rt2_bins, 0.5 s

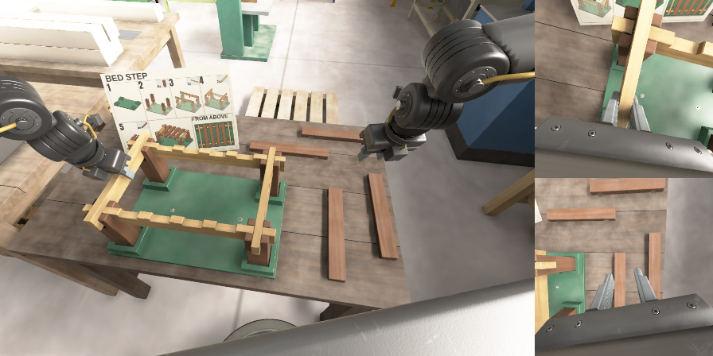R 474 -332 256, 34 -4 -94, -9 -100 0, 36. L 586 292 182, 30 -10 -95, -31 -95 0, 18. Base. Head -10 53. Camera 123 -13 700, 59 -10 -80, -17 -98 0

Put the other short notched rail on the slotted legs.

0 128 128 128 128 128 128 172 128 128 119 128 128 128 255 128 128 128 128 128
